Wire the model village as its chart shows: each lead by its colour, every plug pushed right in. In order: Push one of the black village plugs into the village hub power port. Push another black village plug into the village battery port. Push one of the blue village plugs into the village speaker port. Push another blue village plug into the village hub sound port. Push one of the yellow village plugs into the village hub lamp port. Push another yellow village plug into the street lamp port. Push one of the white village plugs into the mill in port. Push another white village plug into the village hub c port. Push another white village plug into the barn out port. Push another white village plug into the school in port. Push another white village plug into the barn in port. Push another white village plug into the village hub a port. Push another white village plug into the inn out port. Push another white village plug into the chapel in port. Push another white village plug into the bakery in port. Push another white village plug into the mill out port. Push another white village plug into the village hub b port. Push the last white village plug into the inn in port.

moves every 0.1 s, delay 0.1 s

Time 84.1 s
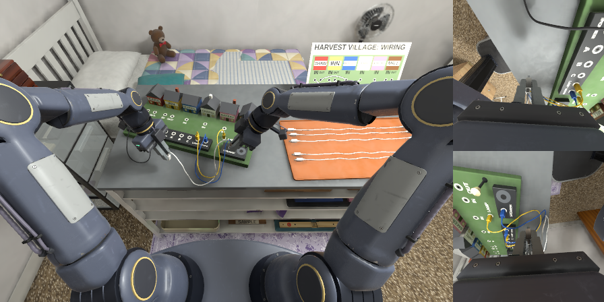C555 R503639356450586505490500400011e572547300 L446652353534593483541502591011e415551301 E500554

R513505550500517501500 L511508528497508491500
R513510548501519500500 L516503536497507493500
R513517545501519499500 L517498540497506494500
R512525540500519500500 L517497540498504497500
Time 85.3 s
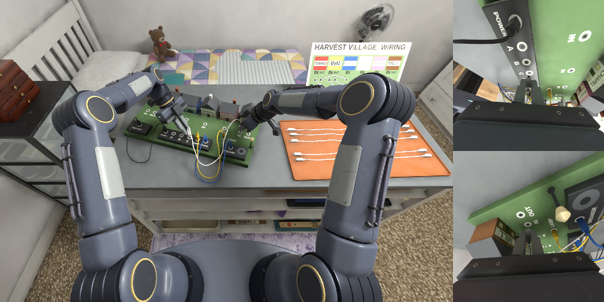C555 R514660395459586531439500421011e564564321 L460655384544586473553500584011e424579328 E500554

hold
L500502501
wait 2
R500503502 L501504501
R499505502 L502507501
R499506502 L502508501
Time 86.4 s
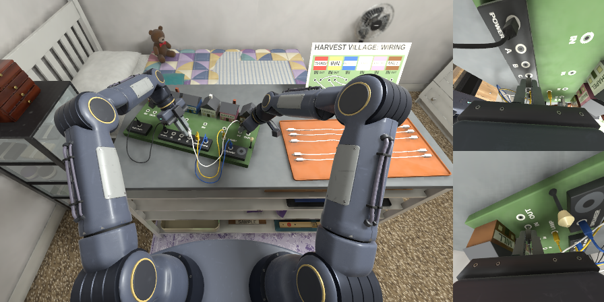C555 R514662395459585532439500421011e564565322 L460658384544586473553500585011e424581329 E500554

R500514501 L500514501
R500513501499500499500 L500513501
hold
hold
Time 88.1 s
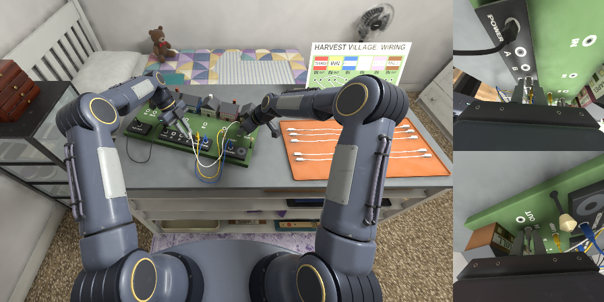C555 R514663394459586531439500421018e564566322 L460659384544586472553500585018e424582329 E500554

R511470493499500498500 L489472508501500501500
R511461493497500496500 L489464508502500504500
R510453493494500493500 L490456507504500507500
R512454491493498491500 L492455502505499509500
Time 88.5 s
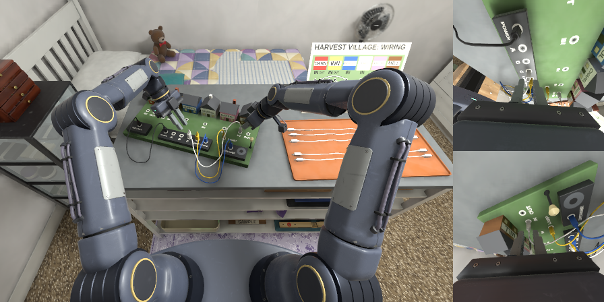C555 R518651391462587530439501421018e565557315 L455648387542587474553500585018e424578328 E500554

R516464487493495489500 L492463495505497511500
R521476484494492488500 L493475489505494512500
R523486482495488488500e497487484 L493486487504490513500
R525493480495486487500 L493494484504488513500
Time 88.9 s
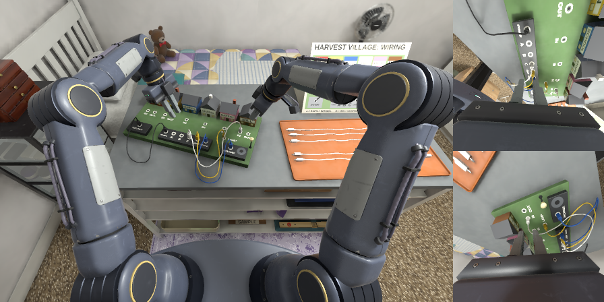C555 R525635386473594520444502417018e562550307 L452632385529594482550501587018e426565320 E500554

R525497478495485487500 L494498482503487513500
R526497478496485487500 L493500480503487513500e508469470
R527498478496486488500 L493500479504488513500
R527497478495486488500 L493500479504488513500
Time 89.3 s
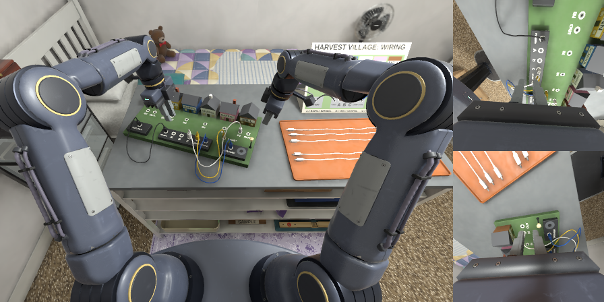C555 R535632377488599510463505407018e562546303 L449630377514599491532504594018e428553310 E500554

R528497478495486487500 L493500478504487513500
R528497478495485487500 L493500478503487513500
R527497479496485487500 L493500478503488513500
R524497481496487489500 L494500481503489512500
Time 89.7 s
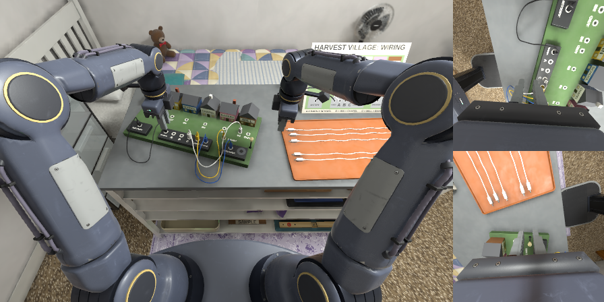C555 R546630367504600503484504401018e563543297 L446629368496600498514502599018e431544300 E500554

R519498486497490491500 L495500485502491509500
R513500491498494494500 L497501491501494506500
L498501497
R501501500
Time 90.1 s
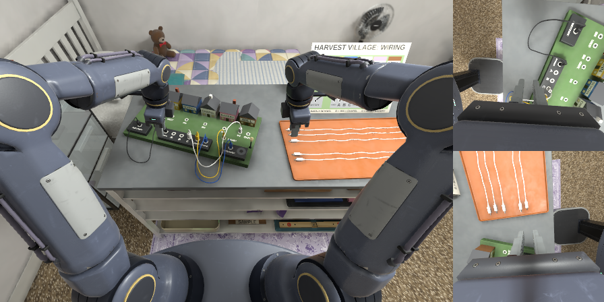C555 R554629361516599501499501400018e564541293 L444629361483599500501500600018e433540294 E500554

hold
L501502501500500500500
hold
hold
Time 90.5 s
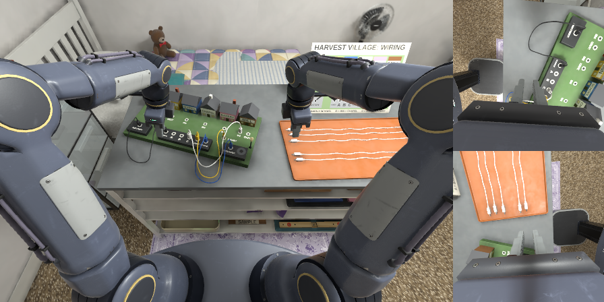C555 R555629360517599500499501400018e564540293 L444629361482598500501500600018e433540294 E500554

B500498500
B500493500
B499484500
L501501501 B499475500
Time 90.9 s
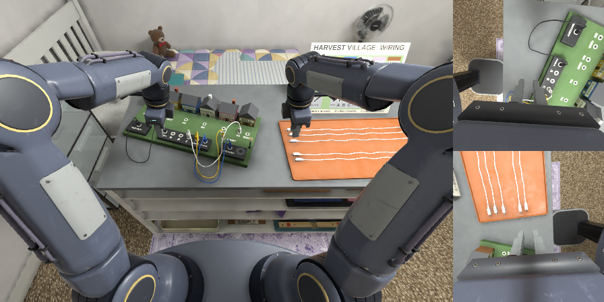C555 R555629360517599500499501400018e564541293 L444629361483598500501500600018e433540294 E500554

B498467501
B498460501
B497451501
B497445500
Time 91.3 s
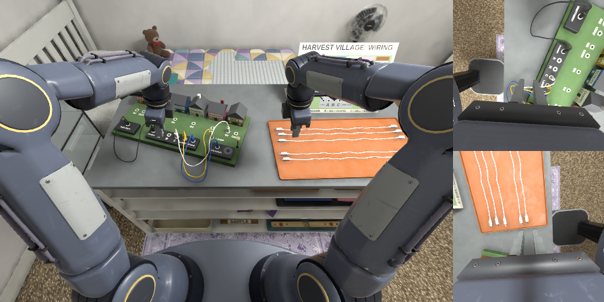C555 R555629360517599500499501400018e562541293 L444629361483598500501500600018e431540294 E500554

B497438500
B497434500
B496430501
B496427501
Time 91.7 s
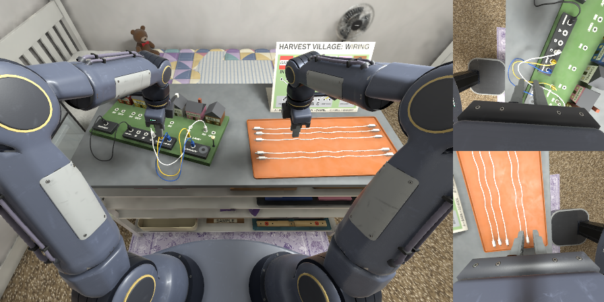C555 R555629360517599500499501400018e561541293 L444629361482598500501500600018e430540294 E500554

B496424501
B496425501
B496424501
B496428500
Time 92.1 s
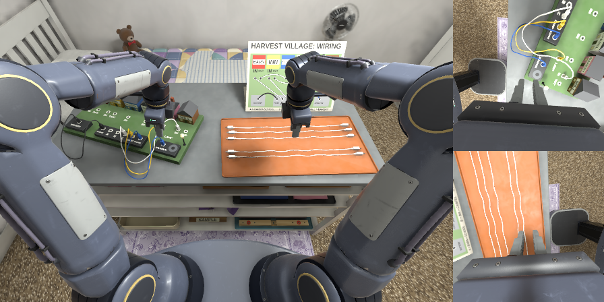C555 R554629360517599500499501400018e560541293 L444629361482598500501500600018e429540294 E500554

B496430500
B496432501
B497436501
B497442501
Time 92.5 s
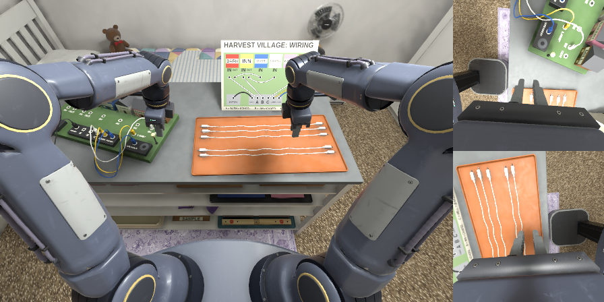C555 R554629360517599500499501400018e561541293 L444629361482598500501500600018e430540294 E500554

B497448500
B497454500
B498462500
B499470501
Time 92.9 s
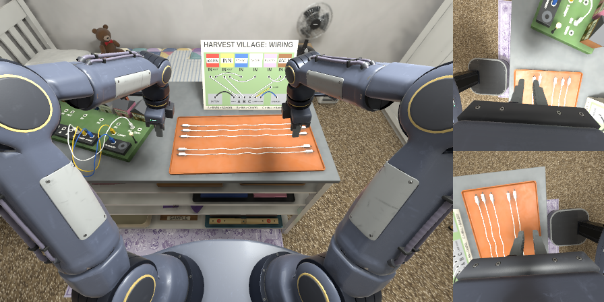C555 R554629360517599500499501400018e562541293 L444629361482598500501500600018e431540294 E500554

B499478500
B499487500
hold
hold
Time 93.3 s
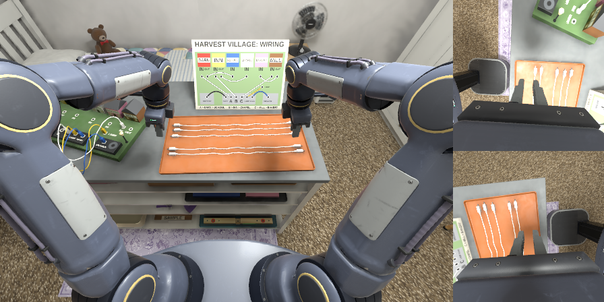C555 R554629360517599500499501400018e563541293 L444629361482598500501500600018e433540294 E500554

hold
hold
hold
hold
R504509509500500495500 L500509508500500505500
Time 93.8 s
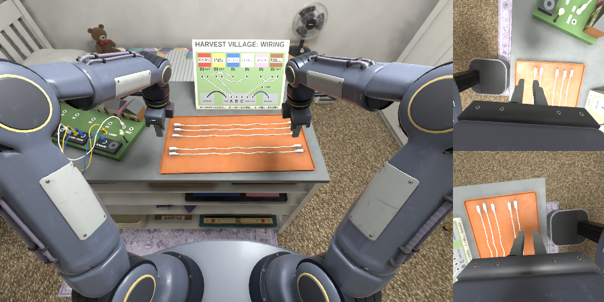C555 R555629360517599500499501400018e564541293 L444629361482598500501500600018e433540294 E500554

R509516518500500489500 L499516516500500511500
R512523526500499484500 L499523523499499516500
R514524529500499481500 L499525526499499518500
R515525529500499481500 L499525526500499519500
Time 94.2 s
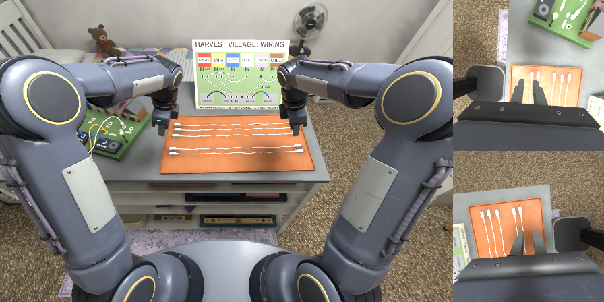C555 R558634366530595500500500400018e559544300 L444634366470595500500500600018e440544301 E500554

R515525529500499481500 L499525526500499520500
R515526530501499480500 L499525527500500520500
R515526530501499479500 L499526527500500520500
R515525530501499480500 L499525527500499520500
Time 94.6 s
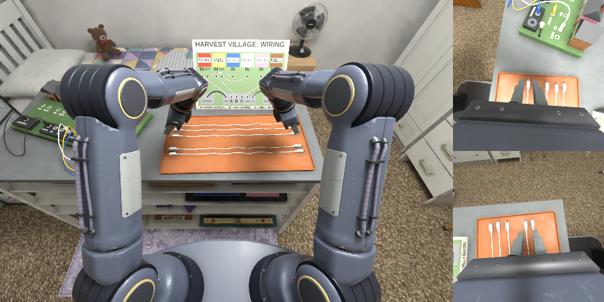C555 R564644377554584501501500400018e548554314 L443644376445584499499501600018e454555315 E500554

R514524530500499481500 L500524526500499519500
R514524530500499481500 L500524526500500519500
R513525529501499481500 L500525526500500519500
R511527524501499484500 L500527521500500516500
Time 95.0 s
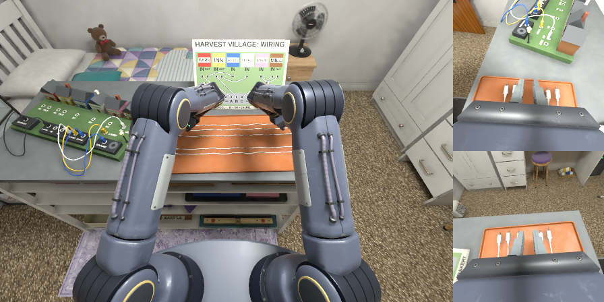C555 R570653389575566501502500400018e537571327 L443653387424565498498500600018e468573326 E500554

R508529518500499488500 L500529516500500511500
R505526510500500493500 L500526509500500506500
R502520504 L500520504
R500512501 L500512501
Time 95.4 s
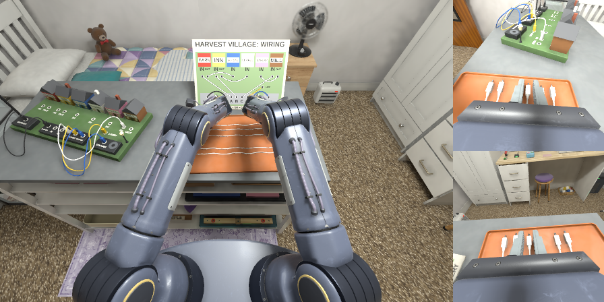C555 R574664396586552502502500400018e531589333 L443664393414552497497500600018e475592332 E500554

L500506501
hold
hold
hold
R500505501 L500504501
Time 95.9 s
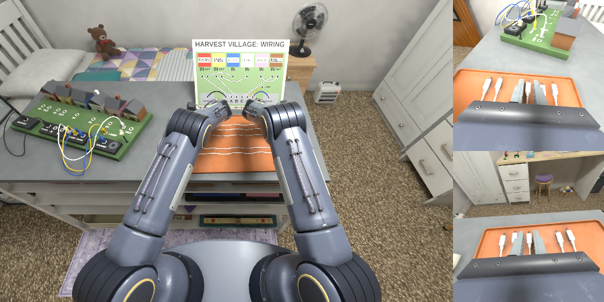C555 R574666396586551502502500400018e531591334 L443666393414551498497500600018e476595332 E500554

R500507501 L500507502
R500509501 L500509502
R500509502 L500509502
R500511501 L500510501
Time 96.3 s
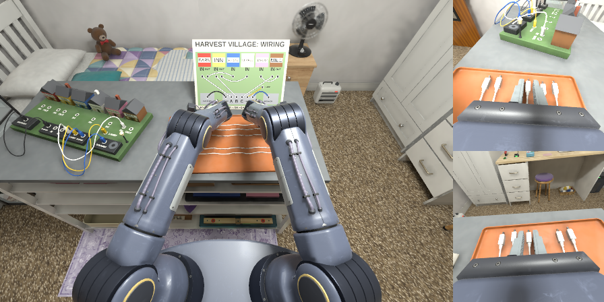C555 R574668396586551502503500400018e531592334 L443668393414551498497500600018e476596333 E500554

R500512501 L500512501
R500509501
hold
R499503501
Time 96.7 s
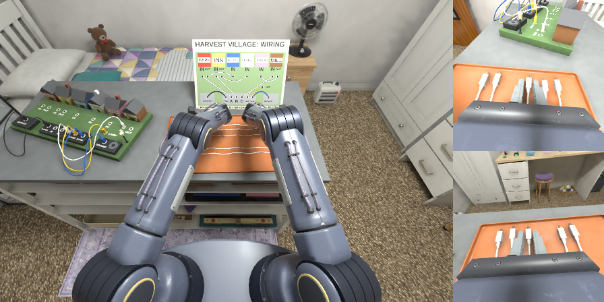C555 R574671396586551502502500400018e531594335 L443672393414551498497500600018e476599333 E500554

hold
R499503501500500501482 L500502502500500500482
hold
hold
hold
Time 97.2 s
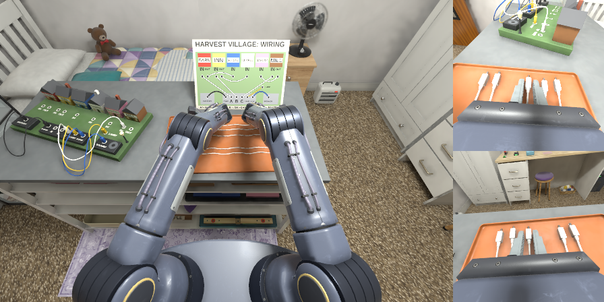C555 R574671396586552502502500400018e531594335 L443671393414551498497500600018e476599333 E500554

R500503501 L500502501
hold
hold
hold
R499493501 L501492501
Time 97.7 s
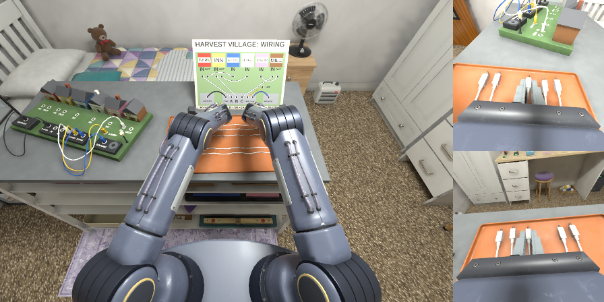C555 R574671396586552502502500400011e531594335 L443671393414551498497500600011e476599333 E500554

R498483499 L501482499500500499500
R494474490500500505500 L501474491500500494500
R491474478499500510500 L501474481500500489500
R488474468499500516500 L500474471500500485500
